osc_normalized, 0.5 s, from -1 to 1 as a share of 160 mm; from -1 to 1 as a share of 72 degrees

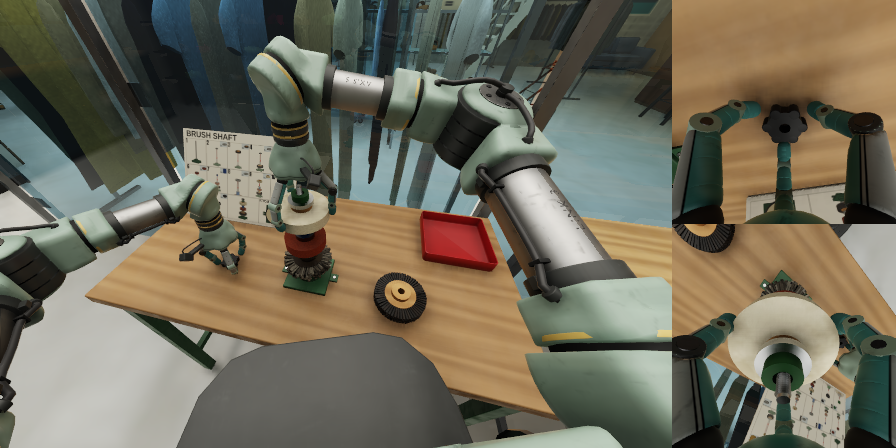R 489 20 248, 0 0 -100, 17 99 0, 112, tips 0 -65 148, 56 31 147, -56 31 147. L 551 251 19, 0 0 -100, 8 100 0, 60, tips 0 38 146, 33 -19 146, -33 -19 146. Base. Head -7 43. Camera 109 -8 554, 72 -9 -69, -12 -99 0

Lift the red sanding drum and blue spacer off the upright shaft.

[0.001, 0.000, 0.423, 0.000, 0.000, 0.000, -0.38, 0.000, 0.000, 0.000, 0.000, 0.000, 0.000, 0.000, 0.000, 0.000, -0.003, 0.002, 0.471, 0.000, 0.000, 0.000, -0.47, 0.000, 0.162, 0.000, 0.140, -0.082, 0.001, -0.140, -0.082, 0.001, 0.000, 0.000, 0.000, 0.000, 0.000]
